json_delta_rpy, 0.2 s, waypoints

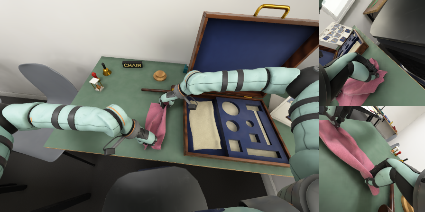R 471 -90 26, 0 0 -100, 22 97 0, 0, tips 15 33 105, 18 45 104, 4 43 103. L 304 11 28, 0 2 -100, 22 97 2, 0, tips 14 -32 105, 17 -45 104, 3 -42 102. Base. Head -7 44. Camera 200 -11 488, 52 -9 -85, -12 -99 3

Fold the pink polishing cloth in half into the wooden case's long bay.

{"right": {"position": {"x": -0.1, "y": -3.4, "z": -0.8}, "rotation": {"roll": 0.0, "pitch": 0.0, "yaw": 0.1}, "thumb": {"thumb_x": 0.2, "thumb_y": 3.3, "thumb_z": -1.0}, "index": {"index_x": -0.1, "index_y": -3.1, "index_z": -1.1}, "middle": {"middle_x": 0.0, "middle_y": -0.5, "middle_z": -0.2}}, "left": {"position": {"x": -1.3, "y": -4.2, "z": -0.8}, "rotation": {"roll": -1.3, "pitch": 0.1, "yaw": 0.0}, "thumb": {"thumb_x": 0.6, "thumb_y": -3.4, "thumb_z": -1.1}, "index": {"index_x": 0.0, "index_y": 2.8, "index_z": -1.2}, "middle": {"middle_x": 0.0, "middle_y": 0.1, "middle_z": -0.1}}}
